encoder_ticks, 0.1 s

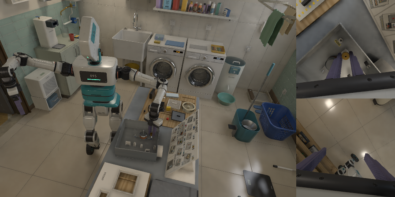R joints 141 59 -127 86 -67 101 -104, 450 -409 269, 0 0 -100, -82 -58 0, 128. L joints 72 74 -71 91 -95 92 157, 443 469 59, -1 0 -100, 63 78 0, 24. Torso joints 362. Base. Camera 1364 372 1105, -79 4 -61, 0 100 7
3654,2715,604,3027,1290,3192,863,128,2869,2888,1238,3086,968,3096,3839,24,362,0,0,2048

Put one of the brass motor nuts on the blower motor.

3654,2715,604,3027,1290,3192,863,128,2862,2890,1236,3088,966,3086,3839,1,362,0,0,2048
